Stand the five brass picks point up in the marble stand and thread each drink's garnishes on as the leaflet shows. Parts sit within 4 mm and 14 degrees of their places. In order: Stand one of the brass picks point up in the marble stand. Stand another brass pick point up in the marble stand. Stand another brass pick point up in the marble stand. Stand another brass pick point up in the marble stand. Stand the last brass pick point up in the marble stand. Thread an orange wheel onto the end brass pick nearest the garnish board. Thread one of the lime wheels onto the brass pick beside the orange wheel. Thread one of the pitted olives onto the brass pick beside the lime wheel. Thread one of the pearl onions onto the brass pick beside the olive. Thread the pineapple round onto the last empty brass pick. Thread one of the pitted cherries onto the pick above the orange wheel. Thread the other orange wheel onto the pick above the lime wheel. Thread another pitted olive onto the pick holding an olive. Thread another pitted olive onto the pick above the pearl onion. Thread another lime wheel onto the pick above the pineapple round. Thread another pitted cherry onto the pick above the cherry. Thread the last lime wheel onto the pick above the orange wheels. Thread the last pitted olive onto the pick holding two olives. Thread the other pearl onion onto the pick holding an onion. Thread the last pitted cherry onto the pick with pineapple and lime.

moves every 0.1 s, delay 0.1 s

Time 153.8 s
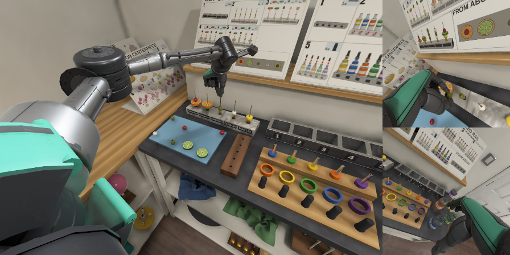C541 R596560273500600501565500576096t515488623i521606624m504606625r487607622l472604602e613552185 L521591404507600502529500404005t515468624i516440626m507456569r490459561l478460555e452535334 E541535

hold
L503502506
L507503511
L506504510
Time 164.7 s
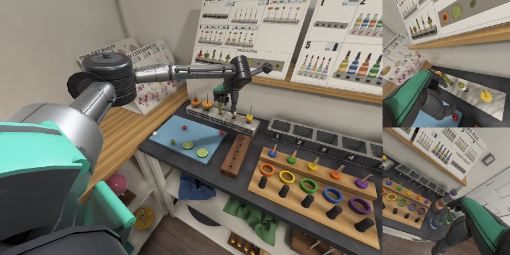C541 R596560273500600501565500576096t515488623i521606624m504606625r487607622l472604602e613552185 L526601385507600503529501404030t515484624i515422626m506456574r491460566l478461559e449538334 E541535

L468515460e463500494
L468516459e465502492
L467517459
L467516459
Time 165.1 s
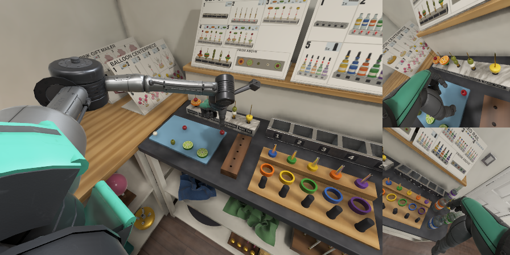C541 R596560273500600501565500576096t515488623i521606624m504606625r487607622l472604602e613552185 L513607369507600503529501404031t515485625i515422626m506456574r491460566l478461559e434539331 E541535

L468516460
L470515462
L477513470
L483509479
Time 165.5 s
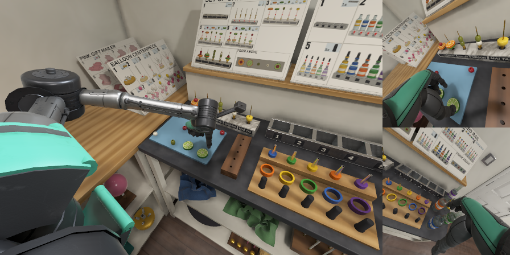C541 R596560273500600501565500576096t515488623i521606624m504606625r487607622l472604602e613552185 L502612354507600503529500404031t515485625i515422626m506456574r491460566l478461559e423541326 E541535

L491505489
L497501496
hold
hold
L502508504
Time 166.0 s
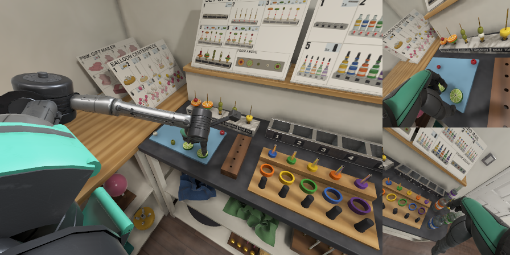C541 R596560273500600501565500576096t515488623i521606624m504606625r487607622l472604602e613552185 L499614351507600502529500404031t515485625i515422626m506456574r491460566l478461559e421542325 E541535

L504516507
L503520506
L502519504e509502504
L500516502
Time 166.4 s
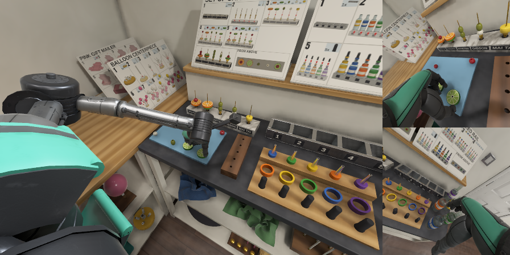C541 R596560273500600501565500576096t515488623i521606624m504606625r487607622l472604602e613552185 L500620353507600502529500404031t515485625i515422626m506456574r491460566l478461559e424543327 E541535

L501511501t500496500i500503500
L500507500t500494500i500506500
L500504500
Lt500495500i500506500
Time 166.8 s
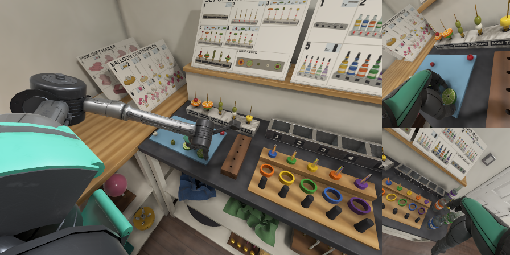C541 R596560273500600501565500576096t515488623i521606624m504606625r487607622l472604602e613552185 L501624353507600502529500404026t515481625i515425626m506456574r491460566l478461559e425544327 E541535

Lt500498499i500504499
Lt500496499i500506499m500500497r500499498l501500498
Lt500495499i500507499r500500497
Li500506499m500500497l501500497
Lm500500497r499500497
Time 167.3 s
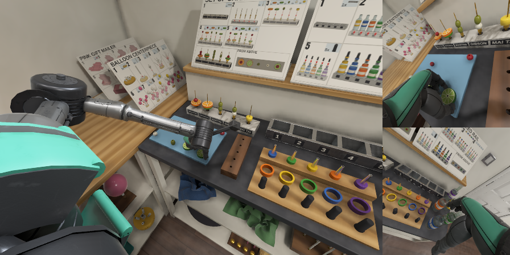C541 R596560273500600501565500576096t515488623i521606624m504606625r487607622l472604602e613552185 L501625353507600502529500404024t515481624i515427626m506456572r491460563l479461558e425544327 E541535

L500499499
L500491499m500500498l500499499
L501482500
L505473503
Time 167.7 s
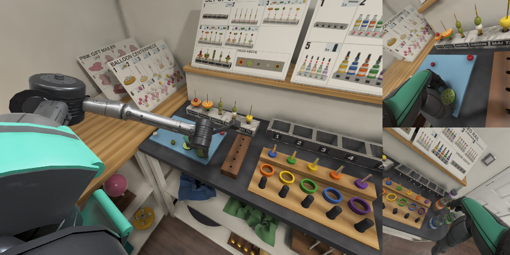C541 R596560273500600501565500576096t515488623i521606624m504606625r487607622l472604602e613552185 L501621353507600502529500404024t515481624i515428625m506456569r490460561l479460556e424543327 E541535

L512468507
L523468513
L533472518
L538475520e536490514
